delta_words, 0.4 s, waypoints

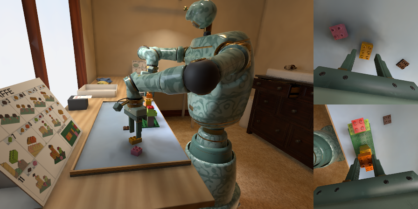R -35 216 880, -8 99 -13, -98 -11 -19, 30. L -82 322 633, 0 100 0, -59 0 81, 48. Base. Camera 377, 1 30 96, 100 -3 0

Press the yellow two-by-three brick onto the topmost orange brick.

R left 1 down 6 tipaway 0 close 30 L down 10 tipaway 0 B500500500
